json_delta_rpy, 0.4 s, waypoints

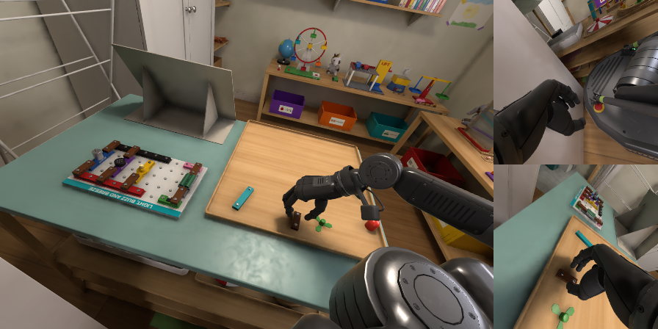R 237 -433 804, 0 0 -100, 89 45 0, 30, tips 15 25 124, 24 69 125, 6 69 125, -10 40 66, -21 39 59. L 23 255 439, 5 -17 -99, -84 53 -13, 31, tips 15 -23 124, 21 -70 126, 4 -70 125, -12 -71 122, -28 -73 109. Base. Head -45 34. Camera 151 -64 1245, 47 -59 -66, -69 -71 14

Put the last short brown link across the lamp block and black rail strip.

{"right": {"position": {"x": 0.0, "y": -0.6, "z": -22.7}, "rotation": {"roll": -0.1, "pitch": 0.0, "yaw": 0.0}, "grip": 0.23, "thumb": {"thumb_x": 0.0, "thumb_y": 4.0, "thumb_z": 0.0}, "index": {"index_x": 0.0, "index_y": -4.2, "index_z": 0.0}, "middle": {"middle_x": 0.0, "middle_y": -5.3, "middle_z": 0.0}, "ring": {"ring_x": -0.1, "ring_y": 0.0, "ring_z": -0.1}, "little": {"little_x": -0.5, "little_y": 0.0, "little_z": -0.5}}, "left": {"position": {"x": -0.2, "y": -0.1, "z": 0.0}, "rotation": {"roll": 0.1, "pitch": 0.0, "yaw": 0.0}, "grip": 0.32, "thumb": {"thumb_x": 0.1, "thumb_y": 0.3, "thumb_z": 0.1}, "index": {"index_x": 0.0, "index_y": -0.2, "index_z": 0.0}, "middle": {"middle_x": 0.0, "middle_y": -0.3, "middle_z": 0.0}, "little": {"little_x": 0.2, "little_y": -0.5, "little_z": -0.1}}, "base": {"forward": 0.1, "left": 0.2, "turn_left": 0.0}}
